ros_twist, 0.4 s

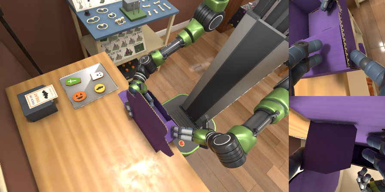R 462 -78 818, 33 80 -50, -94 21 -28, 81, tips 0 -51 146, 12 50 145, -12 45 147. L 379 88 854, 25 -70 -66, -84 18 -52, 40, tips 0 28 145, 12 -29 146, -12 -29 146. Base. Camera 680 145 1486, -36 -37 -86, -82 56 11

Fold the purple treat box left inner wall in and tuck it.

right_twist: {linear: {x: 0.001, y: -0.001, z: -0.001}, angular: {x: 0.00, y: 0.00, z: 0.00}}
right_gripper: {position: 0.066}
right_thumb: {thumb_x: 0.000, thumb_y: 0.000, thumb_z: 0.000}
right_index: {index_x: 0.000, index_y: 0.000, index_z: 0.000}
right_middle: {middle_x: 0.000, middle_y: 0.000, middle_z: 0.000}
left_twist: {linear: {x: 0.001, y: 0.000, z: -0.031}, angular: {x: 0.01, y: 0.11, z: 0.02}}
left_gripper: {position: 0.039}
left_thumb: {thumb_x: 0.000, thumb_y: 0.000, thumb_z: 0.000}
left_index: {index_x: 0.000, index_y: 0.000, index_z: 0.000}
left_middle: {middle_x: 0.000, middle_y: 0.000, middle_z: 0.000}
cmd_vel: {linear: {x: 0.000, y: 0.000}, angular: {z: 0.000}}
